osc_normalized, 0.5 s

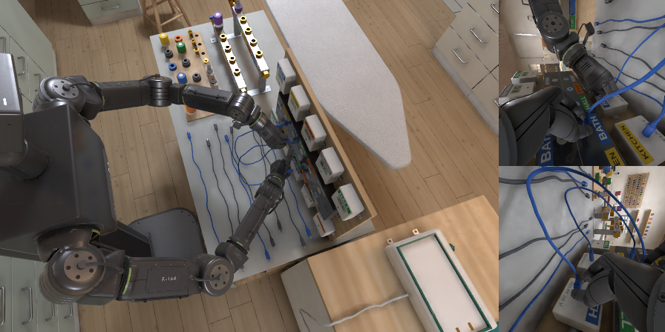R 647 -5 64, 73 0 -68, 0 100 0, 2, tips 14 30 104, 13 50 105, 6 38 52, -9 36 47, -18 35 43. L 645 66 171, 73 1 -68, -1 100 0, 3, tips 12 -27 105, 14 -47 106, 6 -38 53, -8 -36 47, -18 -36 43. Base. Camera 381 -348 1046, 13 38 -92, 95 -31 0

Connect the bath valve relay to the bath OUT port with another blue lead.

[0.012, -0.003, 0.003, 0.000, 0.000, 0.000, 1.00, 0.001, 0.066, -0.033, 0.008, -0.052, -0.027, 0.000, 0.000, 0.000, 0.000, 0.000, 0.000, 0.000, 0.000, 0.000, 0.010, 0.005, 0.000, 0.000, 0.000, 0.000, 1.00, 0.000, -0.062, -0.033, 0.011, 0.058, -0.033, 0.000, 0.000, 0.000, 0.000, 0.000, 0.000, 0.000, 0.000, 0.000, -0.002, 0.000, 0.000]
